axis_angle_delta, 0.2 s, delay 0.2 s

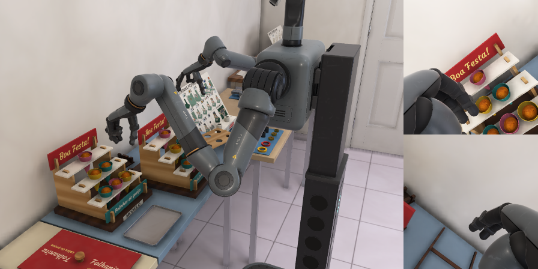R 510 -160 295, 1 0 -100, 100 5 1, 96, tips 17 -13 122, 29 106 123, 6 107 125, -13 40 66. L 473 367 295, 0 1 -100, -100 -4 0, 34, tips 17 -21 124, 26 -71 125, 6 -72 124, -13 -40 66. Base. Camera -256 1287 837, 40 -81 -42, -90 -44 -1

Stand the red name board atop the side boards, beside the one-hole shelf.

right position: -2.1 -6.5 -0.1; rotation: -0.07 0.83 -0.56 1.0; thumb: -0.1 0.0 0.1; index: 0.0 0.0 0.0; middle: 0.0 -0.1 0.0; ring: 0.0 0.0 0.0
left position: 0.0 0.0 0.0; rotation: 0.91 -0.05 0.40 0.1; gripper: 3.4; thumb: 0.0 0.0 0.0; index: 0.0 0.0 0.0; middle: 0.0 0.0 0.0; ring: 0.0 0.0 0.0
base: 0.0 0.0 0.0
